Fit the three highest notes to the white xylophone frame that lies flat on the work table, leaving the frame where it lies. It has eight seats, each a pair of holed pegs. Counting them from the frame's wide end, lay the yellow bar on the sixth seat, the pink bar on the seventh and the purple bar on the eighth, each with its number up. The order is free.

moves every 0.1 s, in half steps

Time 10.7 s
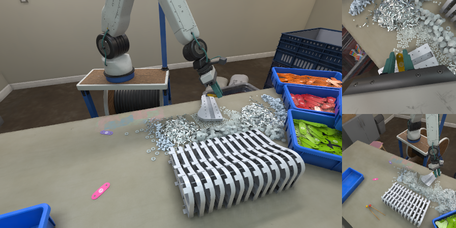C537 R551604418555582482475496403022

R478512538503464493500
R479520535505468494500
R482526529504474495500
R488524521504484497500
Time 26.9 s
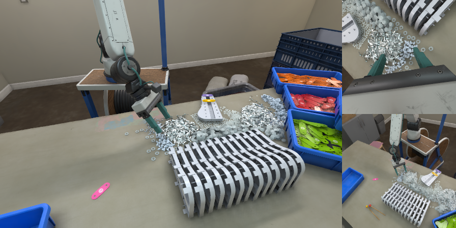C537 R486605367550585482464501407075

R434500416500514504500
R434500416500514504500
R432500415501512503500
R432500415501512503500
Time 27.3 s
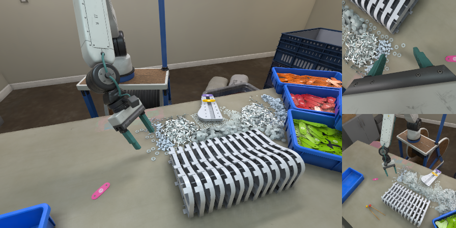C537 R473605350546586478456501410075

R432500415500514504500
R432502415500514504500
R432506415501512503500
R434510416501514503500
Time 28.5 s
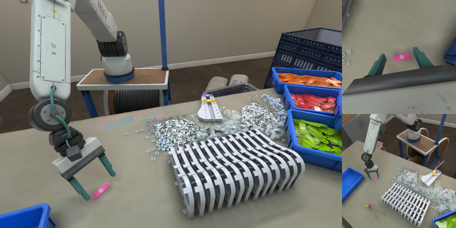C537 R445614314538588473441500419075

hold
R498508499
R494518499500502500500
R494528499
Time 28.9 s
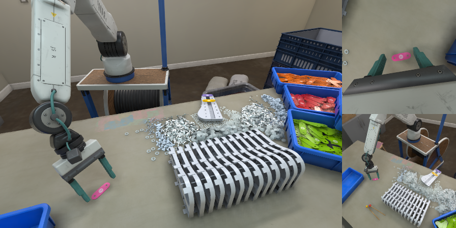C537 R444617314538588472441500419075

R496530498
R498524499
R500512500
R500506500
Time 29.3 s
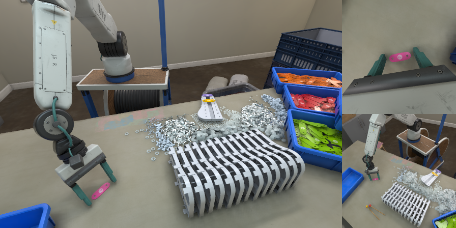C537 R443621314538588472441500419075

hold
R500502500500500500460
R500502500500500500460
R500502500500500500460
R500502500500500500460
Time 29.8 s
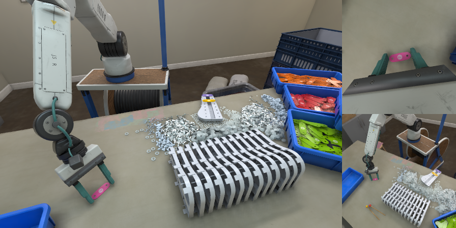C537 R443621314538588472441500419060

R500502500500500500490
R500502500500500500490
R500502500500500500490
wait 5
R500492500
R501480503497502501500
R505458504494502499500
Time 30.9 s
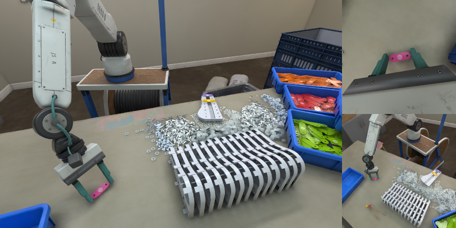C537 R443619314538588471440499420060

R510440511494504499500
R525434532495512496500
R542440551496520494500
R555458566499524493500
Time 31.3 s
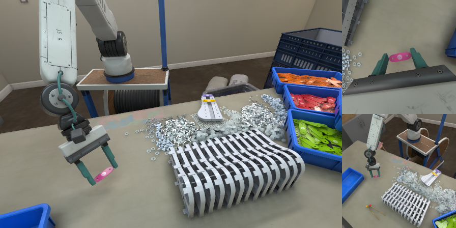C537 R447608319537586465435498424060

R563474574502526492500
R565486577503526495500
R567494578504524495500
R565500577504522495500
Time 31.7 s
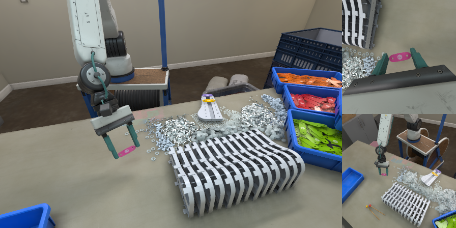C537 R463602337533585459420502440060

R565500577504522495500
R565500577504520497500
R567500578503518499500
R566500580503518499500
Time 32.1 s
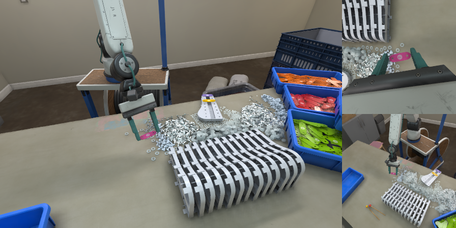C537 R478602354528585456412505454060

R565500579503518499500
R565500577503516499500
R565502577502514501500
R567502578502514501500
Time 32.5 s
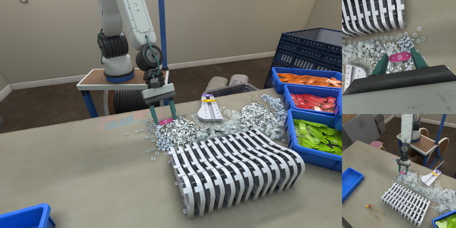C537 R492602372522586454406505466060

R566502580502514501500
R565500579502514501500
R565500577502512501500
R565500577502512501500
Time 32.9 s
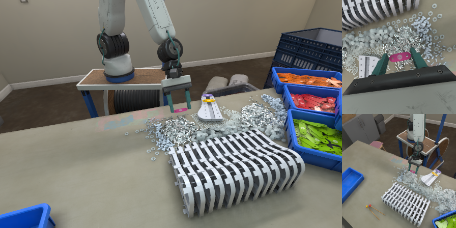C537 R507602389516586452403505476060

R565500577502514501500
R567500578502514501500
R567502578502514501500
R565504577503516499500
